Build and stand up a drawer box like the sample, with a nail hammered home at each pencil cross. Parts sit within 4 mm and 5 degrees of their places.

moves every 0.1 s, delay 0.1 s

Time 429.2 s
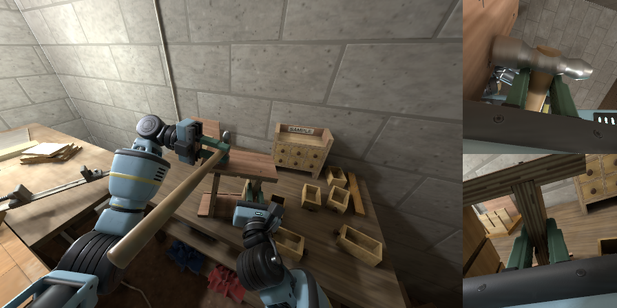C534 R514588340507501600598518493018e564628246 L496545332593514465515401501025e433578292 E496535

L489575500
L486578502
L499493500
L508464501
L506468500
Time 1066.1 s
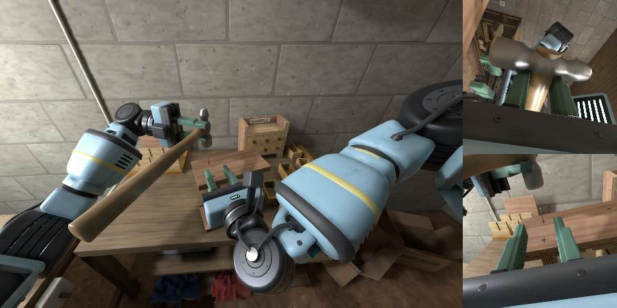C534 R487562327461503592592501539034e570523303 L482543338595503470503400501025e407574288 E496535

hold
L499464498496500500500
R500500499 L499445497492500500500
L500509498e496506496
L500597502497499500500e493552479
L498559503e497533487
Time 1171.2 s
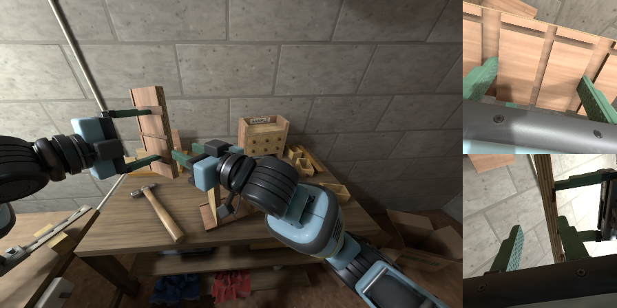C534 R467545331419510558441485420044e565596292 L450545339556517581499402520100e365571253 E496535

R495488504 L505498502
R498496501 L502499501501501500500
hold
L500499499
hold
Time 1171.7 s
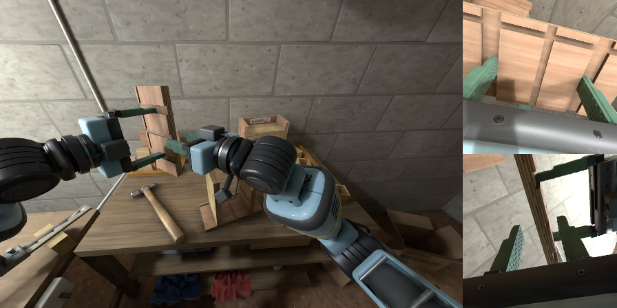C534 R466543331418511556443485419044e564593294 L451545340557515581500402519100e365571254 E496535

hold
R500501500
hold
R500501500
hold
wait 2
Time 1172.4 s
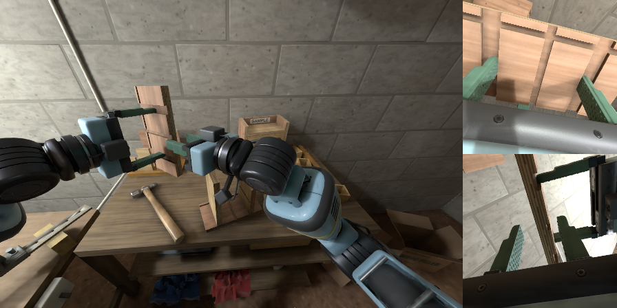C534 R466543331418511556443485419044e564593294 L451545340557515581500402519100e365571254 E496535

R491501505501501499500
R482502511
R477503514501501499500
R477503515501502499500
R481502513
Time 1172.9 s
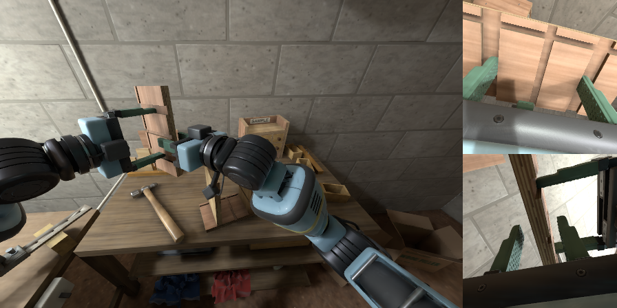C534 R457544337419511558441487420044e557591295 L451545340557515581500402519100e365571254 E496535

R487501509
R494500505
R498500501e502497502
Re503497502
hold
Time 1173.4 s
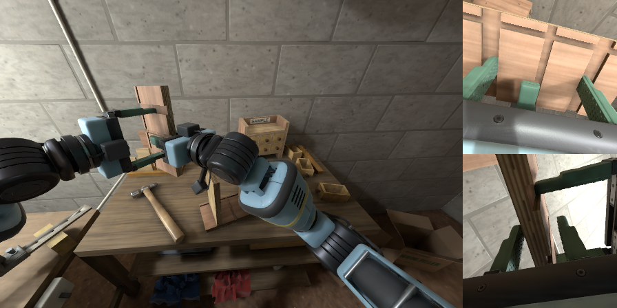C534 R453545340420511558441487421044e554590296 L451545340557515581500402519100e365571254 E496535

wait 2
R500500500500500500460
R500500500500500500460
R500500500500500500460
R500500500500500500473
R501500501500500500500
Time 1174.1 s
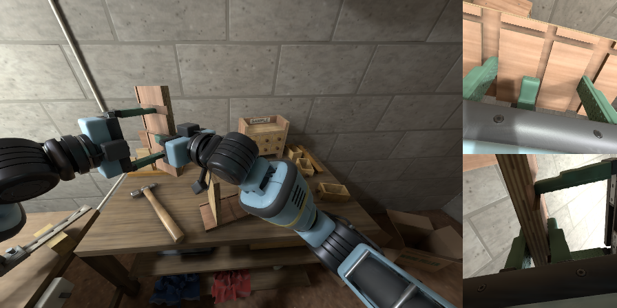C534 R453545339419511558441487420018e554590296 L451545340557515581500402518100e365571254 E496535

hold
hold
hold
L499500500500500500510
hold
L500500499
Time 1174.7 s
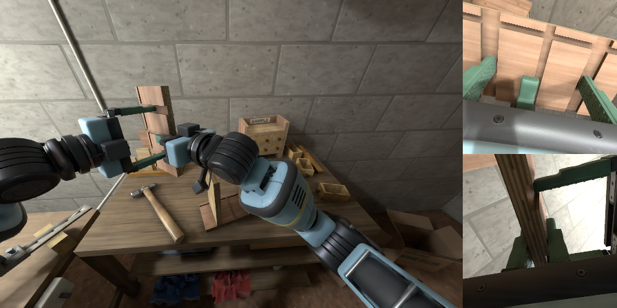C534 R453545340419512558441487420018e555590296 L451545340557515581500402518110e365571254 E496535

hold
L500500500
hold
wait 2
L495499492
L488497483
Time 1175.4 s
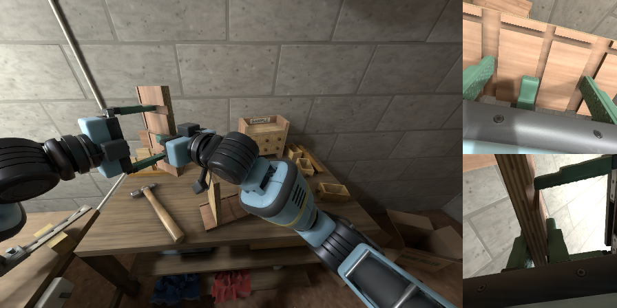C534 R453545339419512558441487420018e554590296 L450545338557515581500402518110e364571252 E496535

L481497476498500500500e480482469
L477499474495500499500
L476502481490499497500
R501500500 L478507490485498496500
R502500501502501497500 L479508495483498496500
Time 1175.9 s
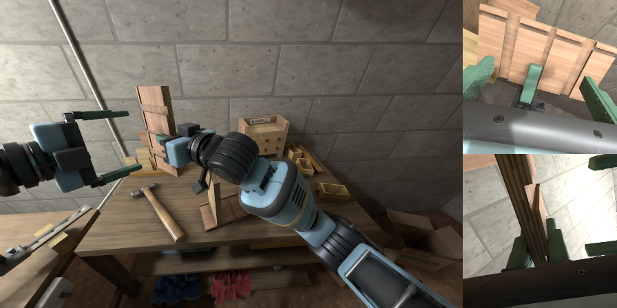C534 R454545340420512558441487420018e555590296 L438546328556526579495407535110e356561236 E496535

R504500501505501494500 L479508495483499496500
R506499500508502492500 L479508494483498496500
R508499500510503490500 L480508494483498496500
R509499500511503488500 L479508494483498496500
R509500500511503486500 L479508494483499496500
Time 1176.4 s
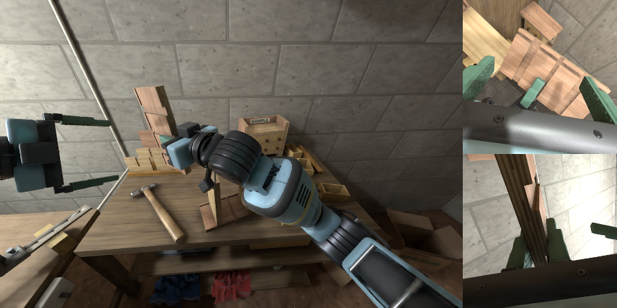C534 R457545340424516563437509423018e558585299 L427550325556544570486421560110e353555230 E496535

R511498500512503486500 L480508494483499496500
R513497500512503487500 L480508493483498496500
R516497500511503487500 L480508493483498497500
R518494499511503486500 L480508493483498497500
R520494499511503486500 L479508494483498496500
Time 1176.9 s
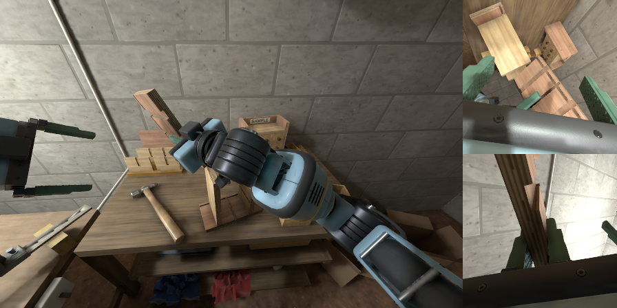C534 R464543340433520571440541432018e565577302 L416554321558560556479445581110e353553228 E496535

R521494499511503486500 L479507493483498496500
R522494499511503486500 L480507493483498496500
R521494499511502486500 L480507493483498496500
R521494499511502486500 L480507493483499496500
R521494499511503486500 L481506493484499496500
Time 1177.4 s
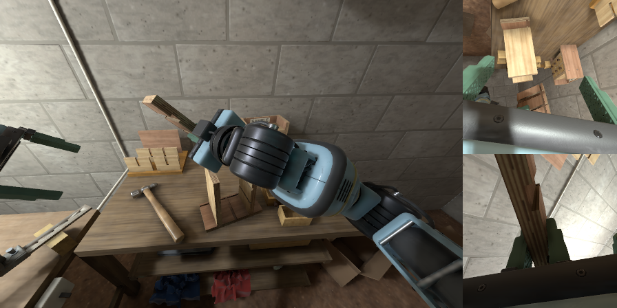C534 R476541339442521579452569446018e574569304 L405558317562570537473475593110e353554230 E496535

R521494499511503486500 L482506493485498497500
R521494498511503486500e518482500 L484505494487498497500
R521495499511503486500 L487504495489499497500
R520497500511503486500 L490503496491499498500
R518506501512502487500
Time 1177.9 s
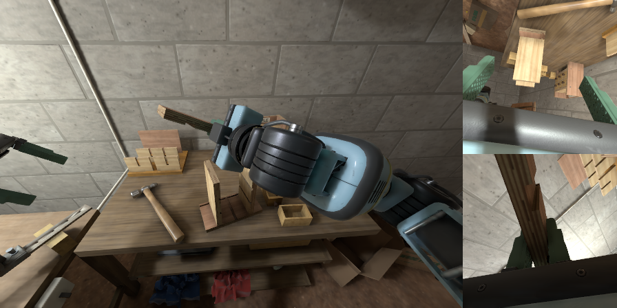C534 R487538338452518586470589465018e583560303 L397560314565572522469499595110e354555233 E496535

R516515503512503487500
R513524505513503488500
R510530506513503488500 L500500500
R509533507513503488500
R509531506512503489500e511512493
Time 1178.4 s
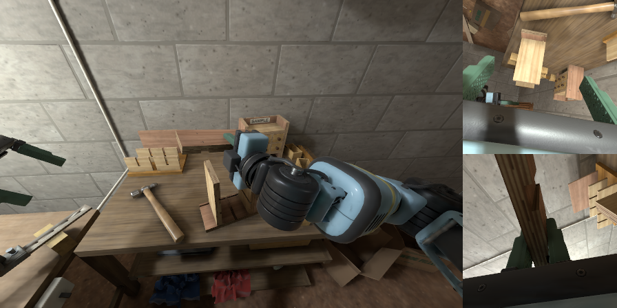C534 R494551341460507591491599489018e591566300 L397560314565573522469499595110e354555234 E496535

R507531505509502492500
R505529503506501495500
R502525501503500497500
R500518500
R500509500
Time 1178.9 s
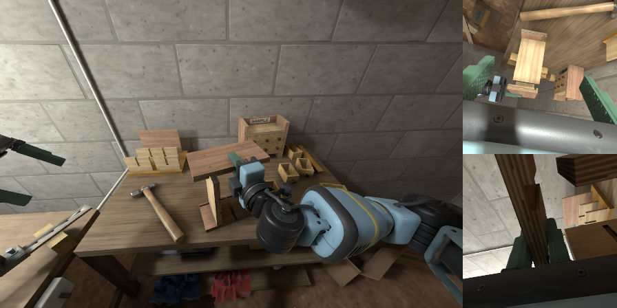C534 R496565343462501592501600499018e594573296 L397560314565573522469499595110e354555234 E496535

hold
R500500500
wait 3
R500499500 L499500500
R500498500 L499501501
hold
L500500500
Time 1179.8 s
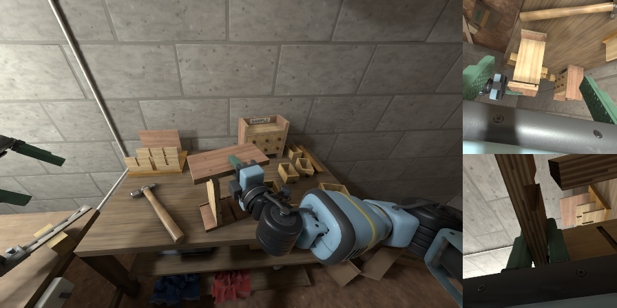C534 R496566343462501592500600499018e594573296 L396560314565573522469499595110e354555234 E496535

hold
hold
R503504502501501501500
R505508504502501501500
R505510503
R503508502
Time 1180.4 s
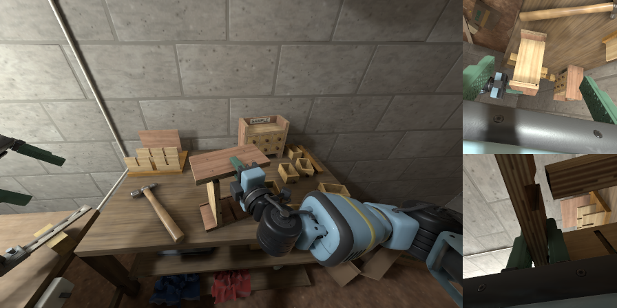C534 R498569344463499593500600501018e595575295 L396560314565573522469499595110e354555234 E496535

hold
hold
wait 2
R500500500
R500501500
R500502500
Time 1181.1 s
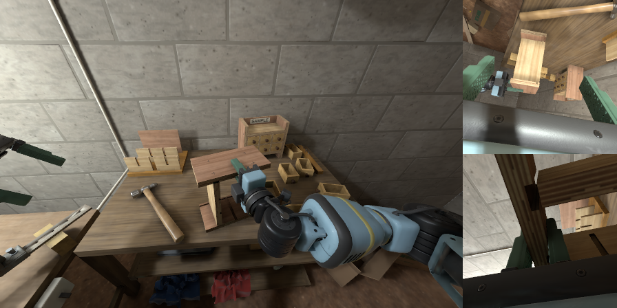C534 R498570344463499593500600500018e595576294 L396560314565573522469499595110e354555234 E496535

R500502500e501498500
R500502500e501498500
R500502500e501500500
hold
R500502500
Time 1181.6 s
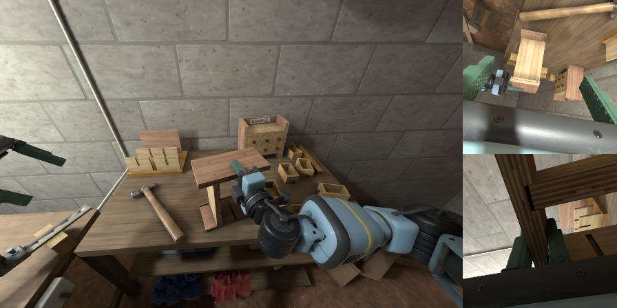C534 R498572344463499593500600500018e596576294 L396560314565573522469499595110e354555234 E496535

hold
R500502500
hold
hold
R500501500500500500526
hold
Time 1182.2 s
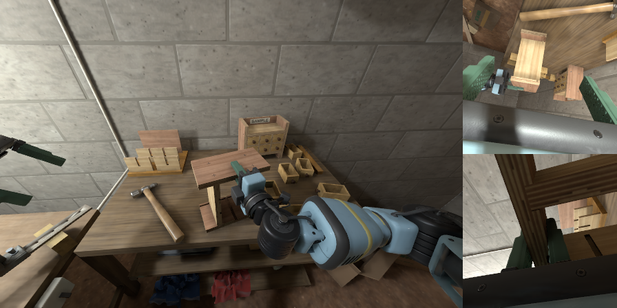C534 R498572345463499593499600500018e596576294 L396560314565573522469499595110e354555234 E496535

hold
hold
hold
hold
R503500491 L500500500500500500460
R507500483 L500500500500500500460
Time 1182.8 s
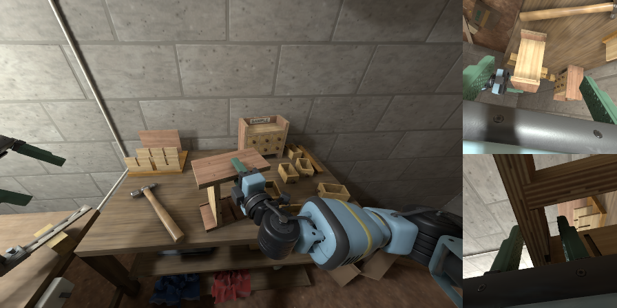C534 R498572344463499593499600500044e596577294 L396560314565573522469499595110e354555234 E496535

R509500478 L500500500500500500460
R510499477 L500500500500500500460
R511497474497501500500e507499497 L500500500500500500463
R513494472493502500500e504495500 L500501501
R511488482489504500500 L502504504500503502500e502500507
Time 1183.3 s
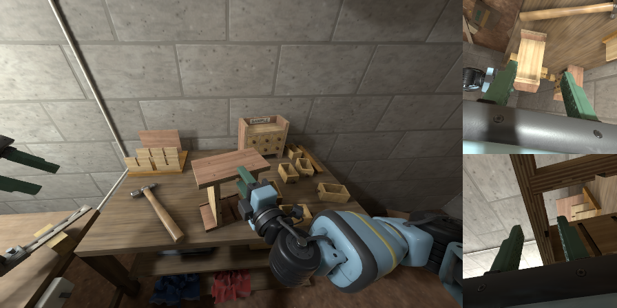C534 R504572331463502593499600497044e600577291 L396560314565573522469499595042e354555234 E496535

R507484494485506501500 L504509508501506505500e504501514
R505483499482506501500 L505515513502509507500
R505483499482506500500 L506520516502511508500
R505482499482507500500 L508520518502513510500
R506483498482507501500 L508522519503514511500
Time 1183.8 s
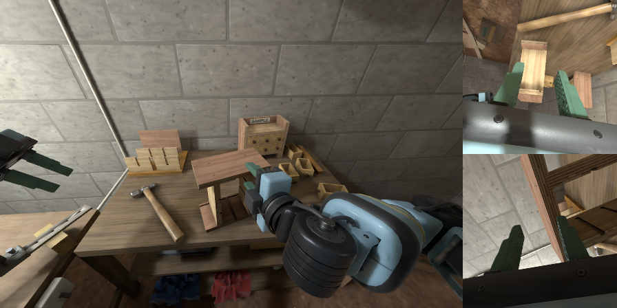C534 R508563327473529592497595469044e593569298 L399567320560579514484495599041e358558246 E496535

R510485498482505501500e493480508 L508523520503514511500
R516488499482503502500e509473502 L508523519503514511500
R526493500482501505500e532473490 L508522519503514511500
R535499501482500507500e545484479 L508522520503514510500
R542502501482498508500e552497469 L508521520503514511500
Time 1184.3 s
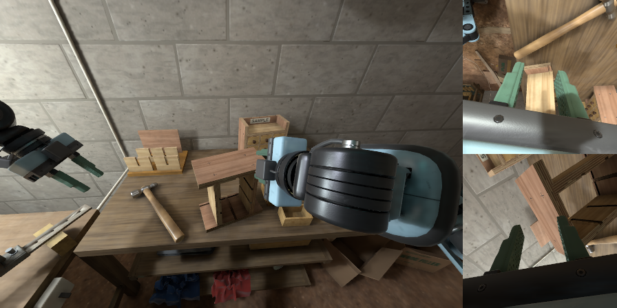C534 R517557327476557579490579440044e602557296 L403580330545589504513489599041e367560260 E496535

R544505501483497509500e551505462 L508522520503513511500
R545504502484497509500 L507522520503513511500
R545504502484497509500 L507522521503514511500
R545504502483497509500 L507522521503514511500
R545503502483498509500 L507522521503514510500
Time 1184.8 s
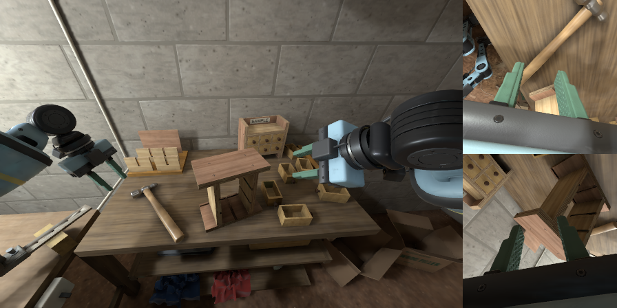C534 R541559328462573556483554418044e626559274 L407592342527596498541490591041e376561272 E496535

R544503501484498509500 L507522521503514510500
R544503501484497509500 L507522521503514511500
R544503502483497509500 L507521521503513511500
R544502502483497509500 L507521520503513510500
R541502501485498508500 L505523516503511508500
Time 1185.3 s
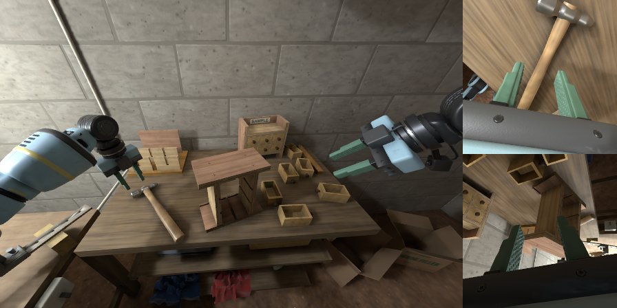C534 R565560329446579530481523405044e635557260 L410603353507600498564496577041e388562281 E496535

R537502500487498507500 L504524512502508506500
R529501500489498505500 L501523506
R522501501492498504500 L501519503
R511501501495499502500 L499512501
R503500500
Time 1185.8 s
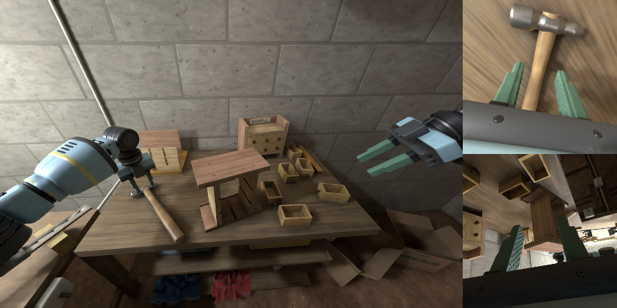C534 R581561329437576511483501401044e636557259 L412615357500600500572500570041e392565283 E496535

hold
hold
L501507499
L502516499
L502521499
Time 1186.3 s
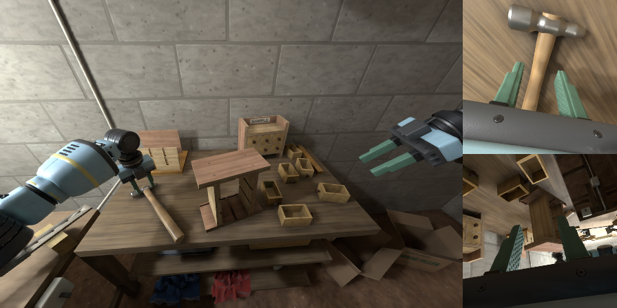C534 R581561329437577511483500401044e635557260 L412617357500600500572500570041e392567283 E496535

L501520500500499501500
L501516500
L502513499e500502499
hold
L500501500
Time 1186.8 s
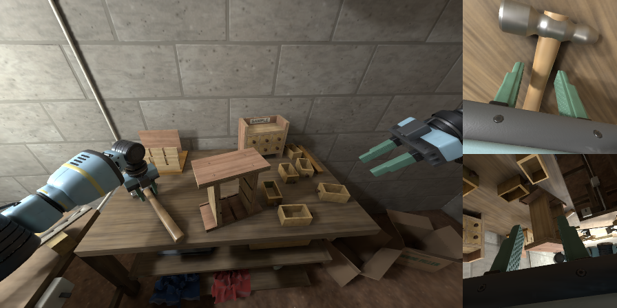C534 R581561329437577511483500401044e635557260 L413626356499600500571501570041e392570282 E496535

hold
hold
L500501500
L500503500
L500504500
L500505500
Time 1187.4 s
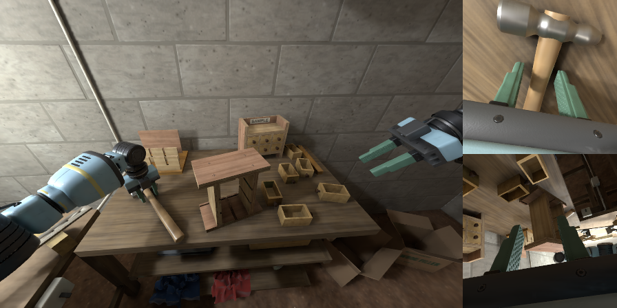C534 R581561329437577511483500401044e635557260 L413627356499600500571500570041e393570282 E496535

L500504501
L500504501
L500504500
L500505500
L500505500
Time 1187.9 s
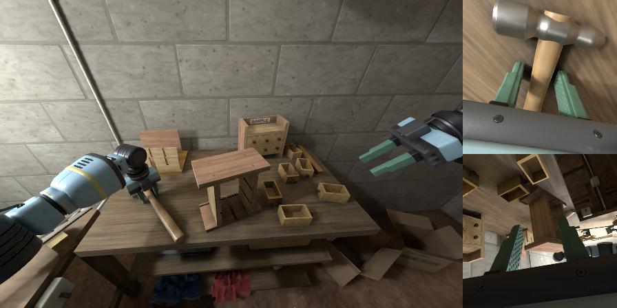C534 R581561329437577511483500401044e635557260 L413629357499600500571500570041e393571283 E496535

L500500500
hold
hold
hold
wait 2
L500500500500500500460
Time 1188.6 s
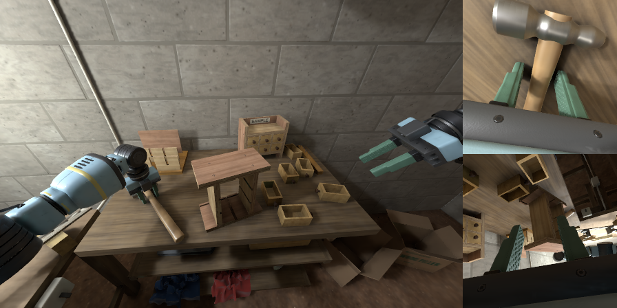C534 R581561329437577511483500401044e635557260 L413629357499600500571500570041e393571282 E496535

hold
hold
hold
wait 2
L500495500
L499489500
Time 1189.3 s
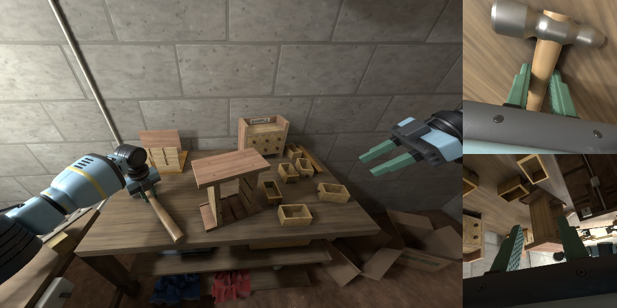C534 R581561329437577511483500401044e635557260 L413629356499600500571501570023e393571282 E496535

L500479500
L500471500
L500463500
L500462499
L500474500
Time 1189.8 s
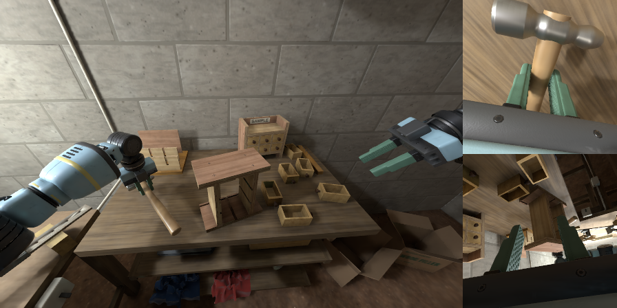C534 R581561329437577511483500401044e636557260 L413614356500600500571500571023e391565283 E496535

L500490500
hold
hold
L500488500
L499476500501501500500
L497466500505502502500
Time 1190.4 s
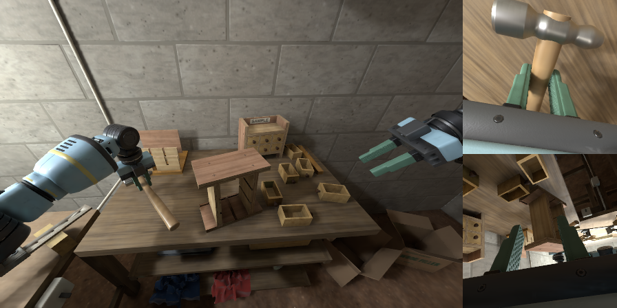C534 R581561329437577511483500401044e636557259 L413608357500600500571500570023e391562283 E496535

L494463500509504503500
L491463500513505504500
L489467501516506504500e476490484
L489469501517507505500e476491482
L490469500516507505500e479491483
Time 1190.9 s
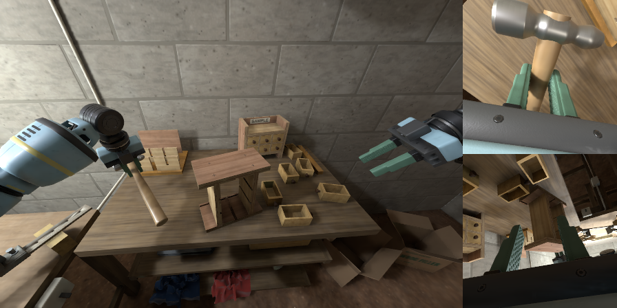C534 R581561329437577511483500401044e636557260 L408591357494597522577490563023e380556276 E496535

L490468501516507504500
L489470501516507504500
L489469501517507505500
L490468500517506505500
L490468500516506505500
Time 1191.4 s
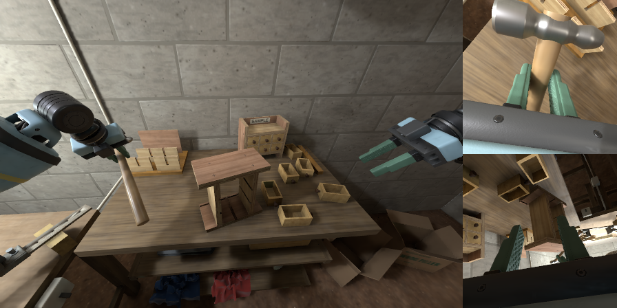C534 R581561329437577511483500401044e636557259 L403574358491585552586481547023e370554266 E496535

L490467500516507505500
L490467500517507505500
L490468500517507504500
L490467500517507504500
L491467499517507505500
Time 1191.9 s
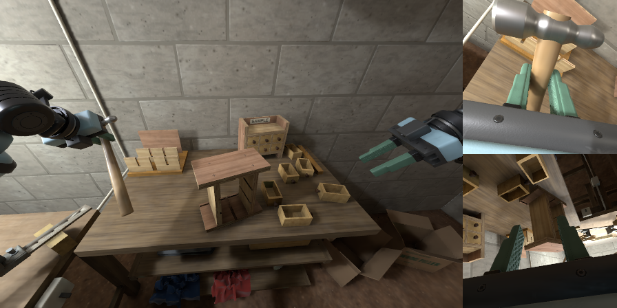C534 R581561329437577511483500401044e636557260 L397557358493565576593477528023e363553256 E496535

L491467499517506505500
L491467498516506505500
L491466498516507505500
L491467498517507504500
L491466498517507504500
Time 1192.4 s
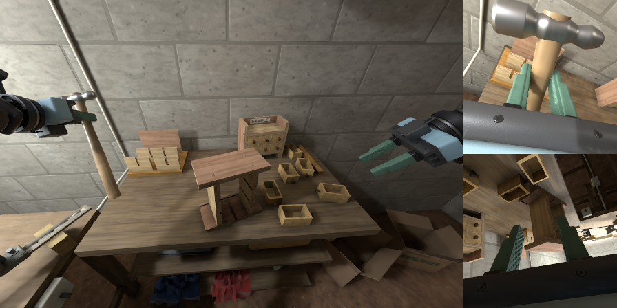C534 R581561329437577511483500401044e636557260 L393540358499538592598480509023e358552246 E496535

L491467498517507505500
L491466498517507505500
L492467497517507504500
L492466496517507504500e495495485
L491468496516506505500
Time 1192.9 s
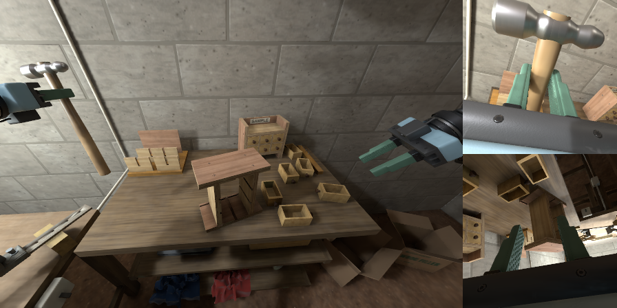C534 R581561329437577511483500401044e636557259 L388522357510508599599489490023e355551238 E496535

L493470497515505504500
L494475498513505503500
L496479498510505503500
L496484497508503502500
L498490498
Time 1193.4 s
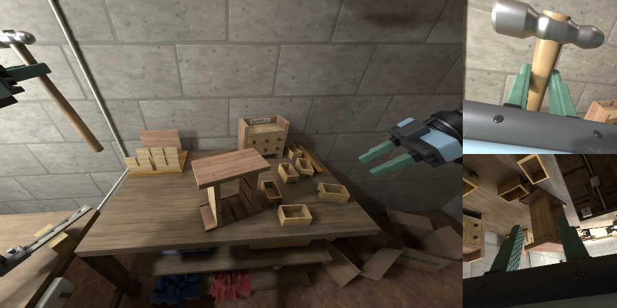C534 R581561330437577511483500401044e636557259 L384509356520486597598499479023e354550235 E496535

hold
hold
hold
L500500500501501500510
L500500499501501500505
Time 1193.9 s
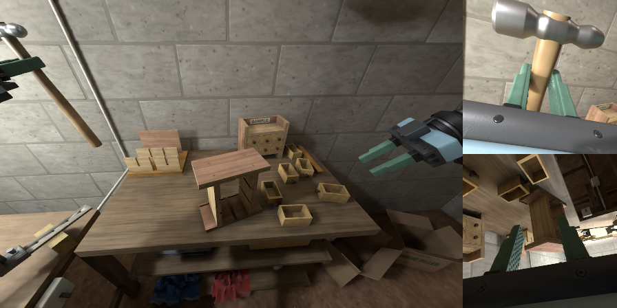C534 R581561330437577511483500401044e636557260 L384508356521484596598500479024e354549235 E496535

L500501500
hold
hold
hold
L500500500497500501500
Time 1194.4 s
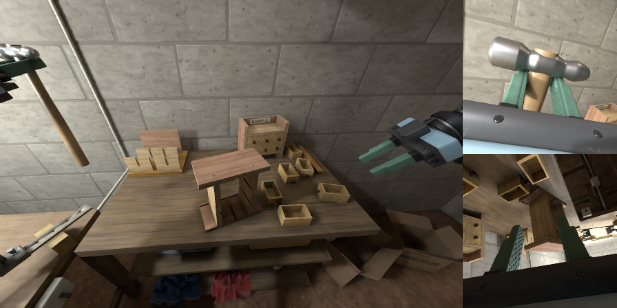C534 R581561330437577511483500401044e636557260 L384508356521483596598500478028e354549235 E496535

L500501500493500502500
L501501500491500503500
L501502500490500503500
L501501500492500502500
hold
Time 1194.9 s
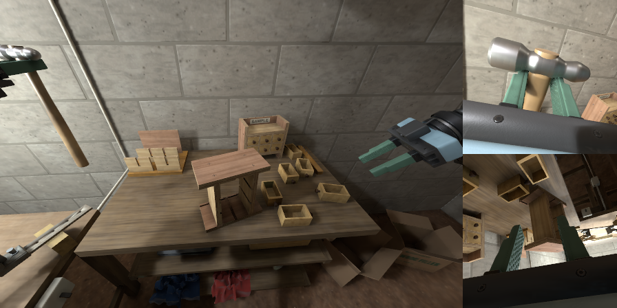C534 R581561330437577511483500401044e636557260 L384509356522498598598500478028e355547237 E496535

L501499499499500501500
hold
L500499500
L500499500
L500499500501500500472
